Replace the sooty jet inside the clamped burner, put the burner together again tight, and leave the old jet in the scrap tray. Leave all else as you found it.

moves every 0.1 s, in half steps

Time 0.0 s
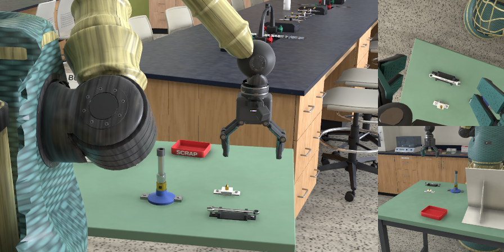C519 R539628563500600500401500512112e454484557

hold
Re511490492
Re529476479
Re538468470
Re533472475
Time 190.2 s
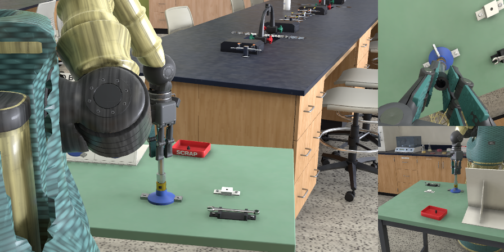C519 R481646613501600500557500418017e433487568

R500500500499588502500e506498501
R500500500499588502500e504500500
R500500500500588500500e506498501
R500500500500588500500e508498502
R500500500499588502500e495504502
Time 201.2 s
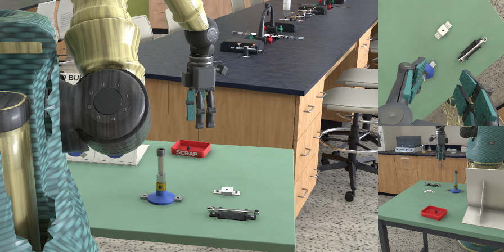C519 R508621611500600500534500406060e451472556

hold
R500500500
hold
hold
hold
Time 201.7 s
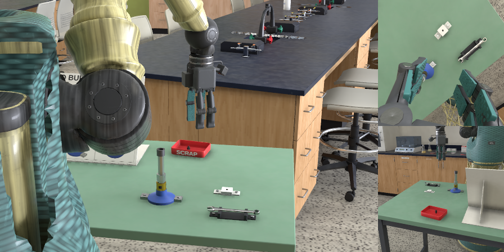C519 R508621611500600500534500406060e451472556

hold
hold
hold
hold
hold
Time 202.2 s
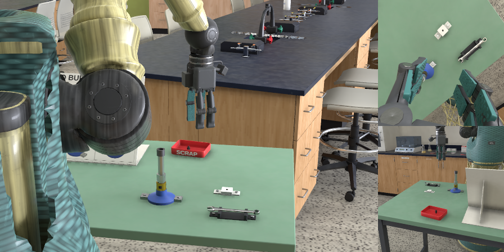C519 R508621611500600500534500406060e451472556

done
